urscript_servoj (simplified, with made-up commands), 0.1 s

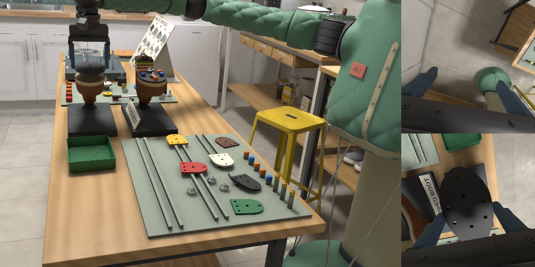R joints 101 51 -95 81 -84 94 -50, 895 -419 1015, 0 1 -100, 99 -17 0, 89. L joints 4 110 11 114 114 -95 26, 564 562 1156, 0 0 -100, 0 -100 0, 110. Torso joints 569. Base. Camera 1142 788 1306, -44 -81 -39, -89 45 7
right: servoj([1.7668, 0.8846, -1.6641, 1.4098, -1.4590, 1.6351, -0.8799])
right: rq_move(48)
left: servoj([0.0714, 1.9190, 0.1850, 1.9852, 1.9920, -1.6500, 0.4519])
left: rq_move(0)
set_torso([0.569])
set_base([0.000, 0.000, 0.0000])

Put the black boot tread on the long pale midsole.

right: servoj([1.7608, 0.8920, -1.6653, 1.4058, -1.4659, 1.6299, -0.8922])
right: rq_move(62)
left: servoj([0.0723, 1.9188, 0.1846, 1.9858, 1.9918, -1.6505, 0.4522])
set_base([0.000, 0.000, -0.0006])
